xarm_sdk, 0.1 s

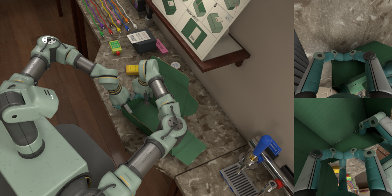R 558 125 68, 7 24 -97, -46 87 19, 0, tips 0 -7 129, 6 4 129, -7 4 130. L 495 138 14, 28 -20 -94, 93 28 22, 5, tips 0 7 131, 4 -2 131, -19 -8 129. Base. Camera -51 -444 1075, 48 41 -77, 71 -70 7
right.set_servo_cartesian([557.7, 124.9, 67.9, 169.1, 9.9, -153.9])
right.set_gripper_position(0)
right.move_thumb(0.0, -7.1, 129.4)
right.move_index(6.3, 4.3, 129.3)
right.move_middle(-7.4, 3.5, 129.7)
left.set_servo_cartesian([495.4, 138.0, 14.3, 167.1, 15.5, 103.3])
left.set_gripper_position(32)
left.move_thumb(0.0, 7.2, 130.8)
left.move_index(3.7, -2.0, 131.4)
left.move_middle(-19.0, -7.9, 129.4)
base.move(0.0, 0.0, 0.0)

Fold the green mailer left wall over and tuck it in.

right.set_servo_cartesian([557.3, 123.6, 48.7, 169.5, 9.2, -154.0])
right.move_thumb(0.0, -7.7, 131.1)
right.move_index(6.8, 2.1, 130.7)
right.move_middle(-6.9, 1.5, 131.3)
left.set_servo_cartesian([495.0, 137.8, 9.2, 167.0, 15.5, 103.1])
left.set_gripper_position(19)
left.move_thumb(0.0, -6.5, 118.6)
left.move_index(-17.7, 10.3, 108.8)
left.move_middle(0.1, -0.5, 116.4)
